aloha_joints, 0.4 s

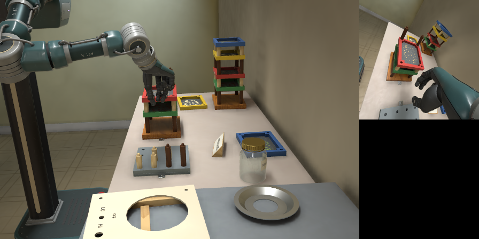R joints -9 56 7 107 84 -70 -48, 415 -314 166, 0 1 -100, 57 82 1, 24, tips 15 27 124, 24 66 125, 7 66 125, -10 40 66, -21 39 60. Torso joints 670. Base. Camera 414 -1373 469, 6 94 -33, 100 -8 -4
[-0.160, 0.984, 0.119, 1.875, 1.465, -1.220, -0.835, 0.25, 0.015, 0.027, 0.124, 0.024, 0.066, 0.125, 0.007, 0.066, 0.125, -0.010, 0.040, 0.066, -0.021, 0.039, 0.060, 0.670, 0.000, 0.000, 0.000]

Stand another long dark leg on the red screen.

[-0.179, 0.972, 0.205, 1.586, 1.522, -1.183, -1.023, 0.25, 0.015, 0.027, 0.124, 0.024, 0.066, 0.125, 0.007, 0.066, 0.125, -0.010, 0.040, 0.066, -0.021, 0.039, 0.060, 0.670, 0.000, 0.000, 0.000]
